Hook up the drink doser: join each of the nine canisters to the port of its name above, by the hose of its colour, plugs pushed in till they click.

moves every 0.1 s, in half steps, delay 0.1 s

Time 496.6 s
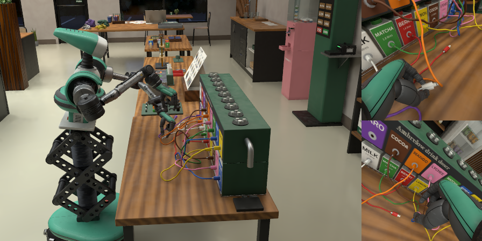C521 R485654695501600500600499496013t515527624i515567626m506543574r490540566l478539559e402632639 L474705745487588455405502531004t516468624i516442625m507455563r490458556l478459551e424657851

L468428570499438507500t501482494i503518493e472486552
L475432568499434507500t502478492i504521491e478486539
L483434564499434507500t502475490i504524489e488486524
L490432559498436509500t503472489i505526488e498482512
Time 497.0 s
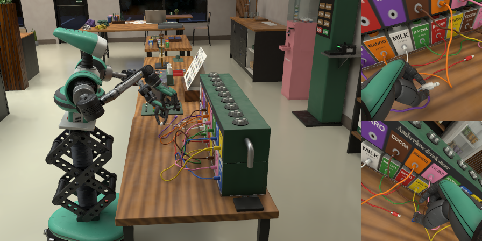C521 R485654695501600500600499496013t515527624i515567626m506543574r490540566l478539559e402632639 L471691758504587452401497486004t516467624i516442625m507455563r490457555l478458550e419654860

L496434559498436509500t503470487i506529486e506482502
L501440558496434507500e509482495
L507444558496434507500e515482489
L514452558496434507500e516482487
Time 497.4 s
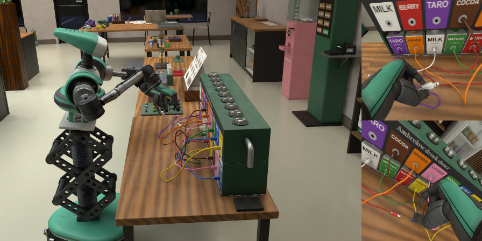C521 R485654695501600500600499496013t515527624i515567626m506543574r490540566l478539559e402632639 L472680769519587454414492450004t516467624i516442625m507455563r490457555l478458550e420650860

L521460562495436506500
L530468564495434506500
L538476568493434505500
L545480571495434503500
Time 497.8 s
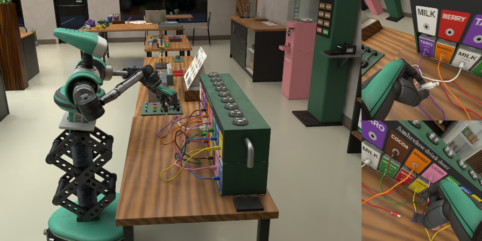C521 R485654695501600500600499496013t515527624i515567626m506543574r490540566l478539559e402632639 L478673782535586462445486418003t516467624i516442625m507455563r490457555l478458550e423649857

L555480574493436502500t503474489i505526487e513488485
L565480575493436502500t503477491i505524489e515484482
L575482575494438501500t502485495i503516494m500500499e518484476
L584486567496446499500i503515494e520484470
